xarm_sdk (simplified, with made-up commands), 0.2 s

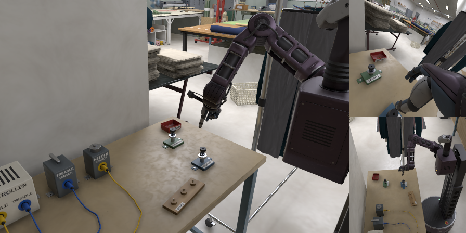R 473 -70 185, 26 7 -96, 28 -96 0, 54, tips 12 6 104, 20 72 105, 6 72 105, -8 34 55, -18 33 50. Base. Camera -49 740 667, 57 -69 -44, -76 -64 2
arm.set_servo_cartesian([473.1, -69.9, 185.2, 179.8, -15.7, 16.4])
arm.set_gripper_position(566)
arm.move_thumb(12.2, 6.1, 104.3)
arm.move_index(19.7, 72.4, 105.5)
arm.move_middle(5.6, 72.3, 105.2)
arm.move_ring(-8.1, 33.8, 55.4)
arm.move_little(-18.0, 32.9, 49.6)
base.move(0.0, 0.0, 0.0)

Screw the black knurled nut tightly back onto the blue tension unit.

arm.set_servo_cartesian([475.9, -72.5, 194.7, 179.0, -17.9, 20.3])
arm.move_thumb(12.3, 5.9, 104.2)
arm.move_index(19.7, 72.9, 105.2)
arm.move_middle(5.5, 73.0, 104.9)
arm.move_ring(-8.2, 34.1, 55.1)
arm.move_little(-18.1, 33.4, 48.9)
base.move(0.0, -0.1, 0.0)
